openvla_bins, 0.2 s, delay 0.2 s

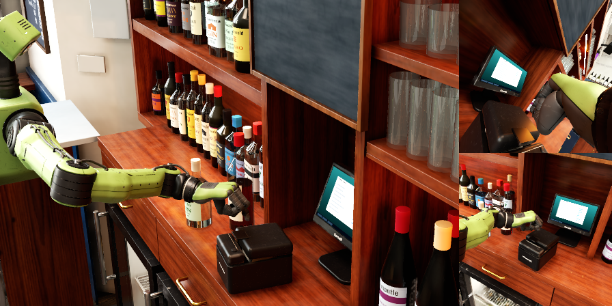R 41 161 1762, 64 77 7, 68 -53 -51, 0, tips 21 44 80, 18 47 124, 6 44 75, -10 40 66. Camera 1004, -4 -92 -38

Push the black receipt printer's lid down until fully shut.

124 140 132 129 131 128 0 128 128 128 128 128 128 128 128 128 128 128 128
